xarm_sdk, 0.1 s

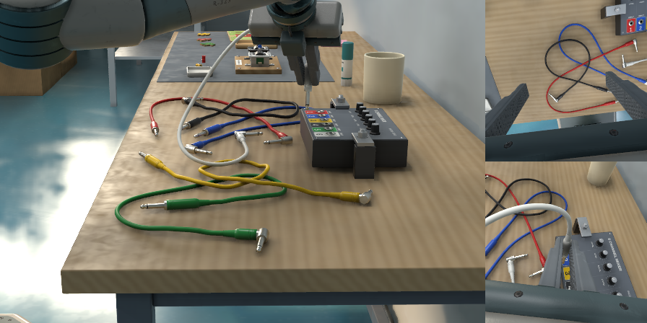R 735 -142 114, 21 71 -68, 96 -27 2, 11. L 681 91 265, 0 0 -100, 0 -100 0, 128. Camera 607 -1368 351, 2 95 -30, 100 -2 0
right.set_servo_cartesian([735.0, -142.5, 114.2, 178.5, -47.5, 75.6])
right.set_gripper_position(76)
left.set_servo_cartesian([681.4, 90.9, 265.1, -179.9, 0.2, 0.0])
left.set_gripper_position(850)

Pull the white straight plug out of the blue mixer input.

right.set_servo_cartesian([714.8, -148.0, 110.0, 177.5, -34.5, 76.8])
right.set_gripper_position(0)
left.set_servo_cartesian([681.3, 91.0, 265.2, -180.0, 0.1, 0.0])
